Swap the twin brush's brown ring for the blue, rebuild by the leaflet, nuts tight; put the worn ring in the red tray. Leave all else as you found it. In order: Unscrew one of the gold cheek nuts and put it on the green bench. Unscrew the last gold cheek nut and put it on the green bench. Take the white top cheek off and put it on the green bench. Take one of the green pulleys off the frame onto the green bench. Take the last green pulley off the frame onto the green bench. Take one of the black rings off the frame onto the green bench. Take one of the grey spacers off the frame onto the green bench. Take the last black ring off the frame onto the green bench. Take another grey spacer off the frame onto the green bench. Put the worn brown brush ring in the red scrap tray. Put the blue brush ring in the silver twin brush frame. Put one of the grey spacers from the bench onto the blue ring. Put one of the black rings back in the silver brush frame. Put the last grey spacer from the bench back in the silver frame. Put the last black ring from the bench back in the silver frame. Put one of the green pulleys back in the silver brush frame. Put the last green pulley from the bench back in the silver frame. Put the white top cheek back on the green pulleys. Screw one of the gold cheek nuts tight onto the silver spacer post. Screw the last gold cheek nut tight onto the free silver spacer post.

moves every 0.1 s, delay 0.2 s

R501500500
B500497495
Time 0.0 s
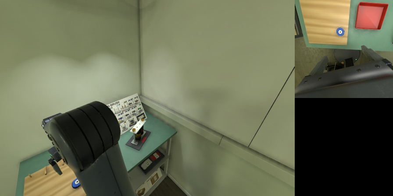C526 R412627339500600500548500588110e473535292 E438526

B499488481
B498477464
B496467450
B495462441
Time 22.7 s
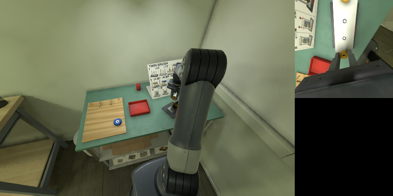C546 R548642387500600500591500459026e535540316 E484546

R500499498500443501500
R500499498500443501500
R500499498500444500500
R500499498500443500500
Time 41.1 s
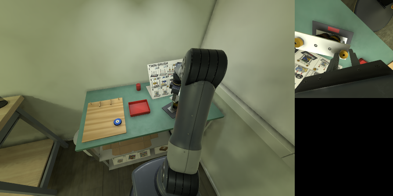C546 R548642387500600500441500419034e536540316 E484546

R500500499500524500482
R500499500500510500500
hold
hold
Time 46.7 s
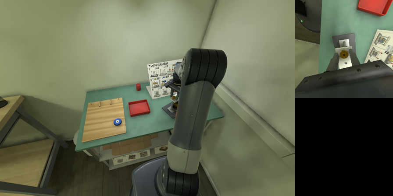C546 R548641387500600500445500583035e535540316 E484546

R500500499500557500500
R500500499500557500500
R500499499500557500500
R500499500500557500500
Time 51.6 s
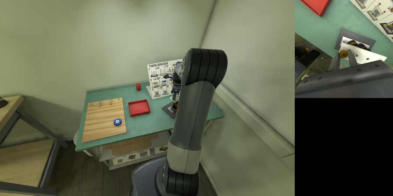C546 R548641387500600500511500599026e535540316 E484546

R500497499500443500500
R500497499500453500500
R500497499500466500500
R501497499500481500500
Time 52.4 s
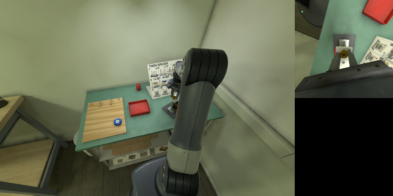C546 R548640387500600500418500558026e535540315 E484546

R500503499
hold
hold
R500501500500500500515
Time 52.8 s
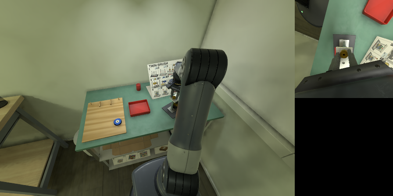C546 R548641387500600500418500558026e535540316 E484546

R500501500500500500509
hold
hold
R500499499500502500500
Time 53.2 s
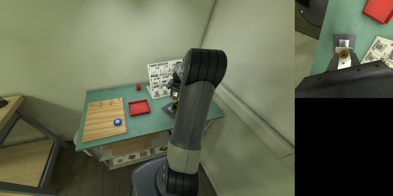C546 R548641387500600500418500558035e535540316 E484546

R500499499500512500500
R500499499500525500500
R500499499501540500500
R501499499501552500500
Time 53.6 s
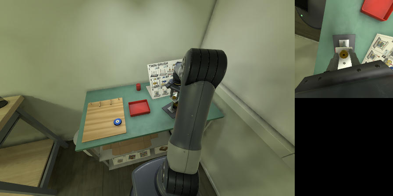C546 R548641387500600500431500572035e535540316 E484546

R501500499500557500500
R500500500499557500500
R500500500500557500500
R500499499500558500500
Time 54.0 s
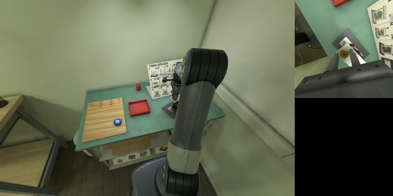C546 R548641387500600500505500600035e535540316 E484546

R500499499500557500500
R500499500500557500500
R500500499500558500500
R500500499500557500500
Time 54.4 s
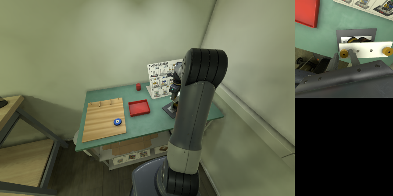C546 R548641387500600500580500560035e535540316 E484546

R500499499500557500500
R500499500499558500500
R500500499499558500500
R500500499500556500500
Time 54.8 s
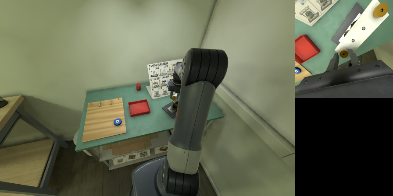C546 R548641387500600500597500476035e535540316 E484546

R500499499500557499500
R501499499500557499500
R500500500500557500500
R500500500500557500500
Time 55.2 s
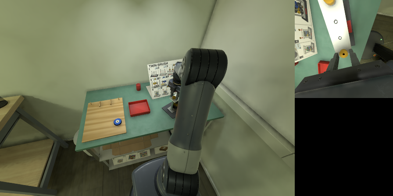C546 R548641387500600500545500411035e535540316 E484546

R500500499500557500500
R500499499500557500500
R500499499500557499500
R500499500500555499500
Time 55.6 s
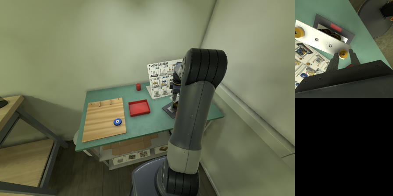C546 R548641387499600500460499408035e536540316 E484546

R500499499501545500500
R501500499501533500481
R501500499500518500500
hold
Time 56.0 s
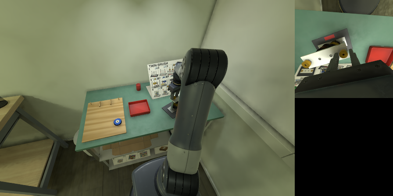C546 R548641387500600501411500454035e535540315 E484546

hold
hold
hold
R500499500500488500500
R500499500500474500500
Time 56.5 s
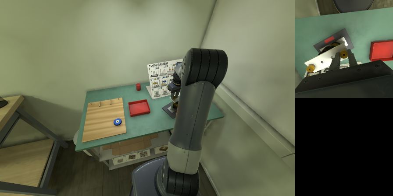C546 R548641387500600500409500458025e535540316 E484546

R500499499500459500500
R500499499500449500500
R500499499500444500500
R500500499500444501500
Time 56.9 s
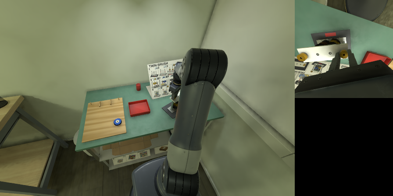C546 R548641387500600500447500415025e535540316 E484546

R499500499500443501500
R499499499500443500500
R499499499500443500500
R499499498500443501500
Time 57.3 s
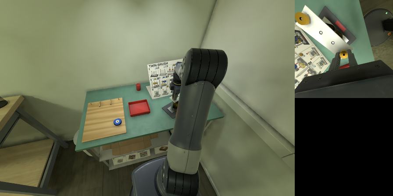C546 R548641387500600500531500405025e535540315 E484546

R500499498499442501500
R500499498499443500500
R500499498500444500500
R500499498500442500500
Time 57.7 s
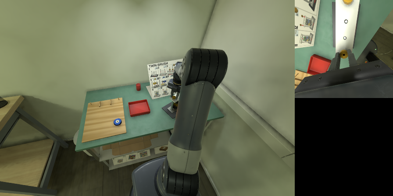C546 R548641387500600500592500462025e535540315 E484546

R500499498499442500500
R500500498499443500500
R500500498500443500500
R500499498500443500500
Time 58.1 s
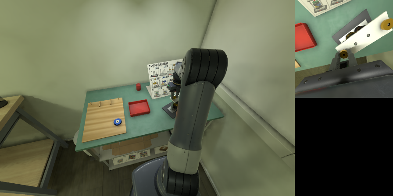C546 R548641387500600500588500547025e535540315 E484546

R500499498500442500500
R501499498499443500500
R501499499499443500500
R501498499500442500500
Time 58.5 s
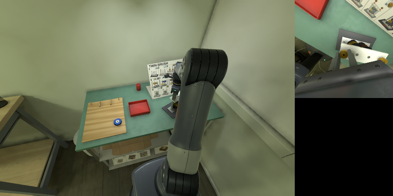C546 R548641387500600500522500598025e535540315 E484546

R500498499500444500500
R500497499500446500500
R500498499500455501500
R501498499501468501500
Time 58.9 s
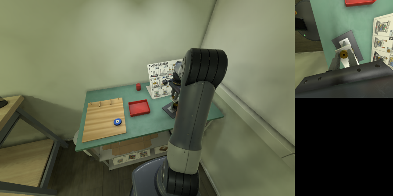C546 R548640387500600500440500580025e535540315 E484546

R501499499501483500500
hold
hold
R500501500
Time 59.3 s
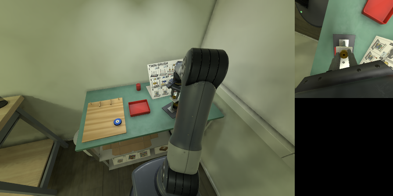C546 R548640387500600501418500558025e535539315 E484546

R500502500
hold
R500500499
hold
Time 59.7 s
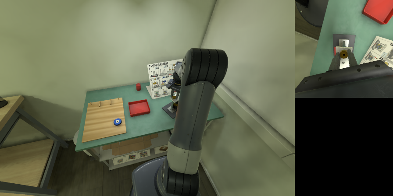C546 R548641387500600500419500558025e535540315 E484546

hold
R500499499500500500515
R500499499500500500509
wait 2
R500500499500502500500
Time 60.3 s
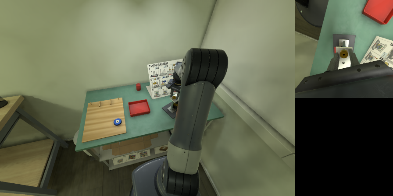C546 R548641387500600500419500558034e535540315 E484546

R500500499500512500500
R500500500500525500500
R500499500500540500500
R501499499500552500500
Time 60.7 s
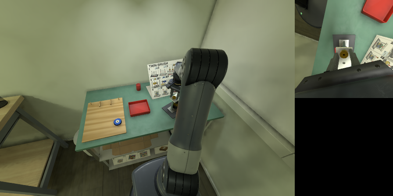C546 R548641387500600500427500568034e535540315 E484546

R501499499500556500500
R500500499500556500500
R500500499500558500500
R500500499500557500500
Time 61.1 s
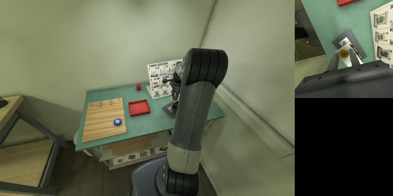C546 R548641387500600500495500600034e535540315 E484546

R500499500500558500500
R500499500499557500500
R500500499499557500500
R500500499500557500500
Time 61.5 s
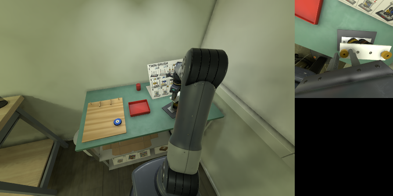C546 R548641387500600500573500568034e535540316 E484546

R500499499500557500500
R500499499500558500500
R500500500500558499500
R500500500500557499500
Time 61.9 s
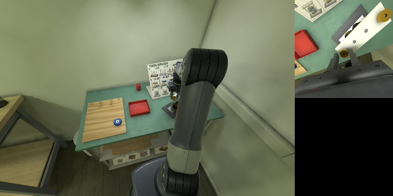C546 R548641387500600500599500488034e535540315 E484546

R500499499500556500500
R501499499500557500500
R501499499500557500500
R500500500500557500500
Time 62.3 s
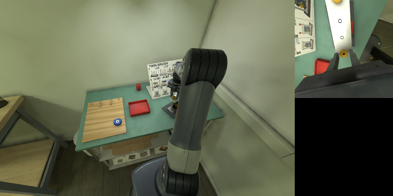C546 R548641387500600500554500416034e535540316 E484546

R500500499500558500500
R500500499500557500500
R500499499500557499500
R500499500500555499500
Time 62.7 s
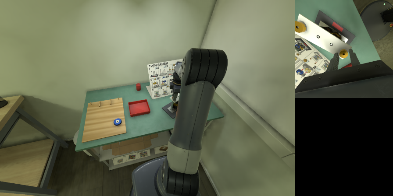C546 R548641387500600500471500404034e536540316 E484546

R500499500500545500500
R500500499500532500482
R500500499500518500500
hold
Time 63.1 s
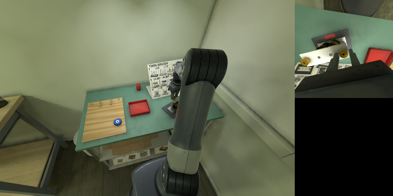C546 R548641387500600500414499449034e535540316 E484546

R500499499
hold
hold
R500499499500488500500
